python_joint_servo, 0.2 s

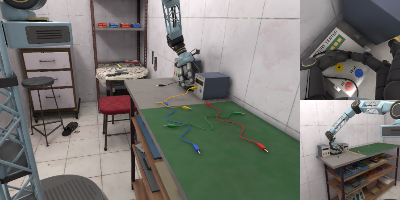R joints 24 74 39 81 87 -66 43, 857 -168 905, 12 -58 -81, -98 -22 1, 5, tips 0 -16 157, 30 99 174, 0 12 159, -30 99 174. Torso joints 686. Camera -100 -922 1242, 58 72 -37, 78 -62 2
arm.servo_j([0.423, 1.288, 0.673, 1.411, 1.518, -1.160, 0.752])
arm.gripper.move(0.005)
arm.move_thumb(0.000, -0.016, 0.157)
arm.move_index(0.030, 0.099, 0.174)
arm.move_middle(0.000, 0.012, 0.159)
arm.move_ring(-0.030, 0.099, 0.174)
torso.move(0.686)

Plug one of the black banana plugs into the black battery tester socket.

arm.servo_j([0.422, 1.290, 0.671, 1.410, 1.516, -1.159, 0.753])
arm.gripper.move(0.020)
arm.move_thumb(0.000, -0.024, 0.158)
arm.move_index(0.030, 0.120, 0.161)
arm.move_middle(0.000, 0.021, 0.160)
arm.move_ring(-0.030, 0.121, 0.160)
